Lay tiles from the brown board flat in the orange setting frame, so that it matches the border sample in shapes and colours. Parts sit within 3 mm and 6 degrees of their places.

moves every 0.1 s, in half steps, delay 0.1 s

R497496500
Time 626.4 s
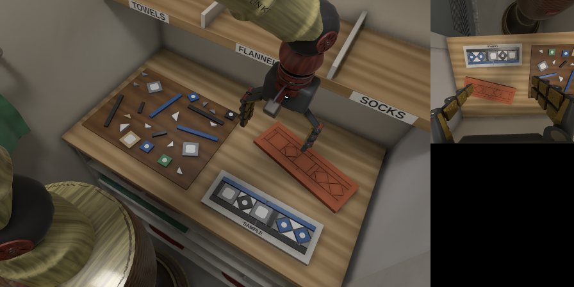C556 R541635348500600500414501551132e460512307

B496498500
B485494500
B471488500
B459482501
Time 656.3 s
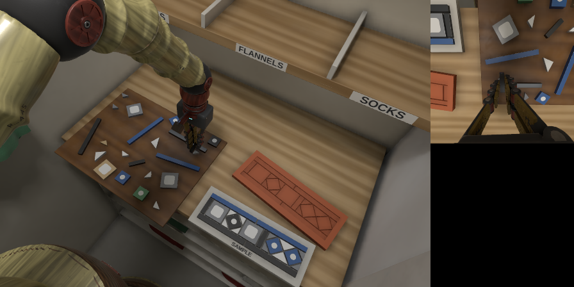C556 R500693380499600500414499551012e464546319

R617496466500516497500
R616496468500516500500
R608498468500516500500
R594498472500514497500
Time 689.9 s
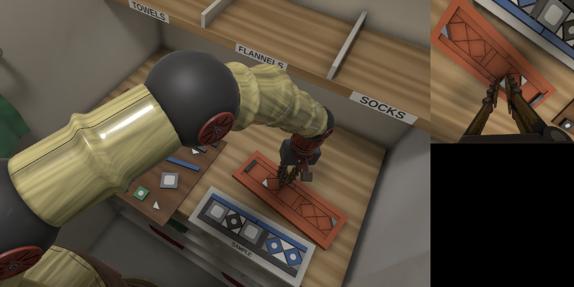C556 R563698353500600500400500495014e496561305

R494496499
R493496501
hold
hold
hold
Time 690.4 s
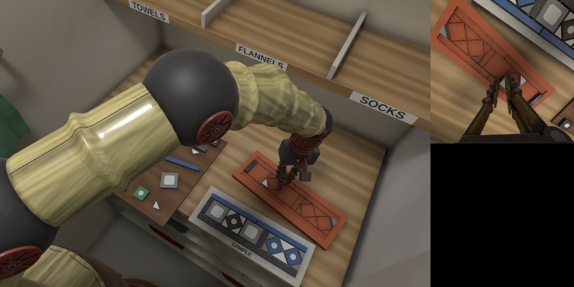C556 R563698353500600500400500495014e495561306

R498504501
R498512501500498500500
R497514500
R497510500
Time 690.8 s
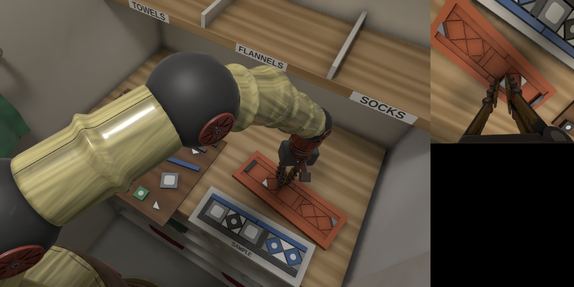C556 R563700353500600500400500494014e496563306

hold
R497498500
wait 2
R497496500500500500510
R497496500500500500506
hold
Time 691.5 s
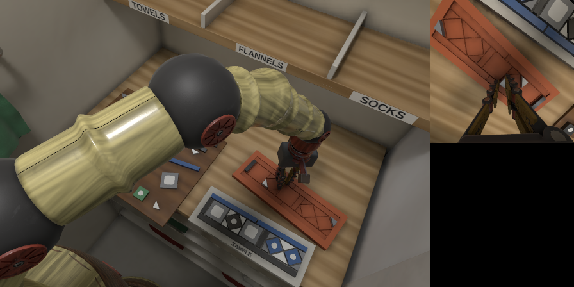C556 R563701353500600500400500494014e496564306

hold
hold
hold
hold
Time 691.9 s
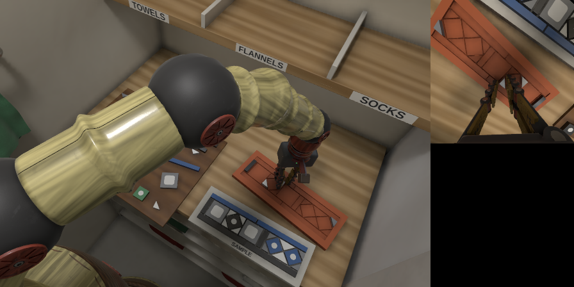C556 R563701353500600500400500494021e496564306

hold
R499486498
R493476498
R477468493500498500500
R451468488500496500500
R419474483500492500500
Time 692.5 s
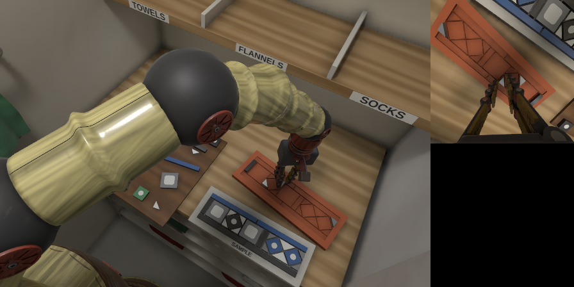C556 R560697352500600500400500493021e493557305

R391486478500488500500
R375494473500486500500
R369496473498484501500
R368496471498484501500
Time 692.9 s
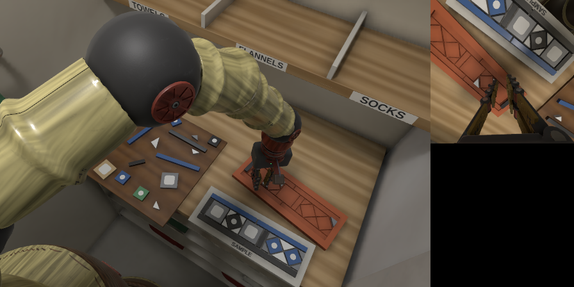C556 R537695348501600501401501484021e480545303

R368498471500484503500
R369498473500486503500
R369498473500486503500
R369498473498486501500
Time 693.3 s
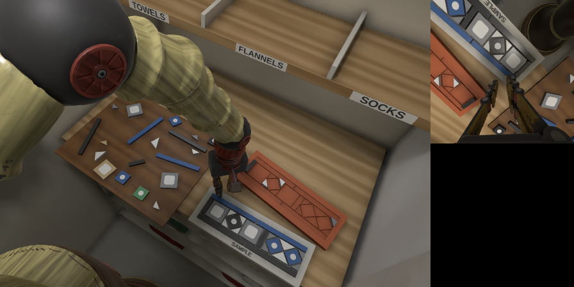C556 R509695342501600500404501473021e466537300

R371498471498486501500
R374500472500484503500
R379502472500484503500
R396506477500488503500
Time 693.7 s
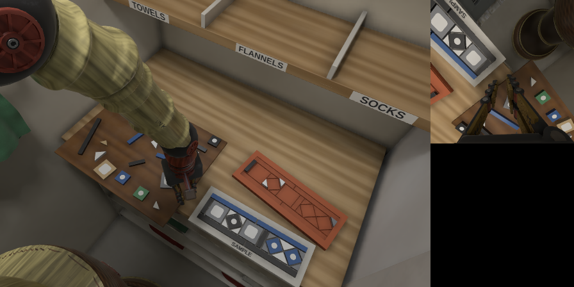C556 R482695337501600500407501462021e452531299

R417508480500492503500
R449510488500494503500
R474508493
R492506496
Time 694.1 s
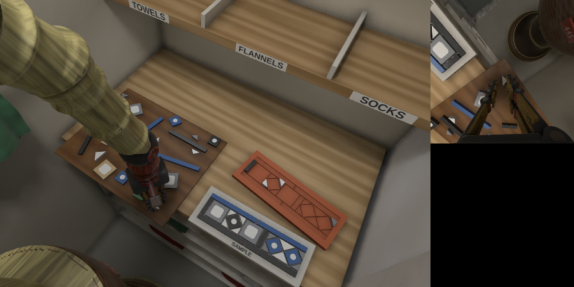C556 R466697333501600500410501457021e446531300

R499504498
hold
hold
hold
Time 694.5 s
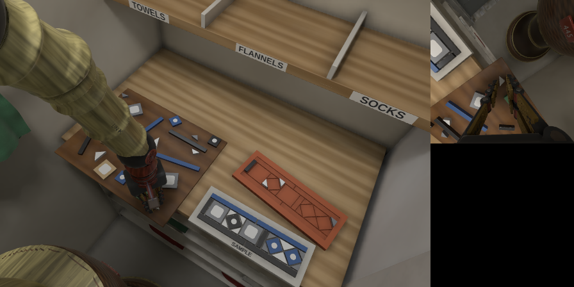C556 R465698333500600500410500457021e447531301

hold
hold
R506498498
hold
hold
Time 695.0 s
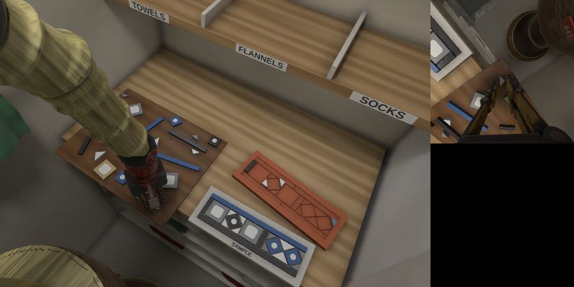C556 R466699333500600500410500457021e447532301

hold
R500506497
R502516496
R502518496
R500514497
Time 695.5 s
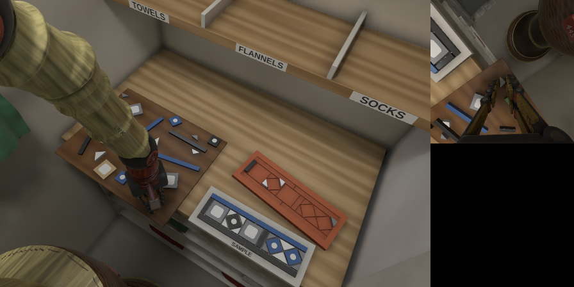C556 R466701333500600500410500457021e448534303

R500506497
hold
hold
R500496497502500499489
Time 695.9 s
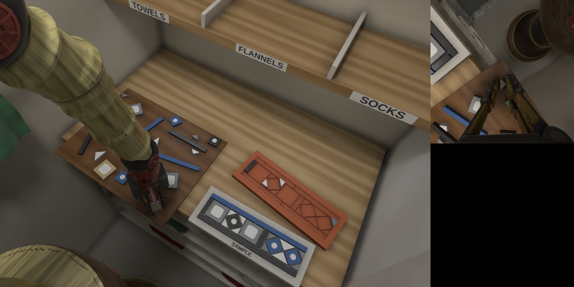C556 R466703333500600500410500457021e449535303

hold
R500498497
hold
hold
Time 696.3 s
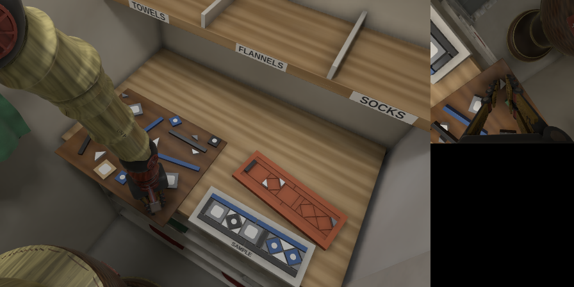C556 R466703333500600500410500457012e449534303

R500496497500500500497
hold
hold
hold
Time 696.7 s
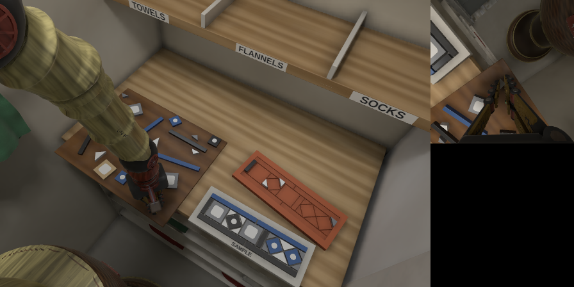C556 R466703333500600500410500457010e449534303

R502486499
R504474499
R517464505501510502500
R535462508501522502500
